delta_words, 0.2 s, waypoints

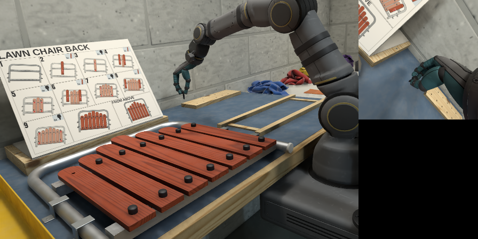R -3 187 1032, 0 100 0, -76 0 65, 8, tips 13 29 104, 20 48 105, 5 51 105. Base. Camera 289, -3 27 96, 100 10 0

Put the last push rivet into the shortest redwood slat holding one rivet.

R left 30 near 70 ccw 3 close 8t500508497i499495498m500494498 B500501500
